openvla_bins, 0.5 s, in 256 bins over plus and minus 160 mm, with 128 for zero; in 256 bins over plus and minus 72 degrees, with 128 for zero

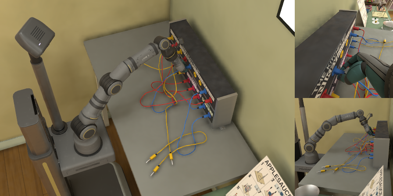R 201 -157 1961, 48 7 87, 30 93 -23, 4, tips 11 27 104, 14 50 105, 6 37 53. Base. Camera 1580, -2 -64 -77

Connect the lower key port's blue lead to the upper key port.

128 128 128 128 128 128 58 129 120 128 127 137 128 128 127 132 128 128 128
